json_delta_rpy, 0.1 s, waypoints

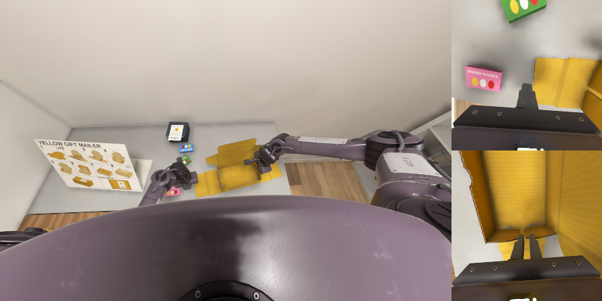R 408 -204 69, 15 2 -99, 97 20 15, 11. L 339 170 46, 0 0 -100, 17 -98 0, 0. Base. Camera 113 -5 842, 47 -3 -88, -7 -100 0

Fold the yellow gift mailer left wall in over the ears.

{"right": {"position": {"x": 0.2, "y": -0.5, "z": -10.7}, "rotation": {"roll": 0.2, "pitch": 1.0, "yaw": 0.0}, "grip": 0.12}, "left": {"position": {"x": 1.7, "y": -3.6, "z": -33.1}, "rotation": {"roll": 0.1, "pitch": 0.1, "yaw": 0.0}}, "base": {"forward": -0.3, "left": -0.1, "turn_left": 0.0}}
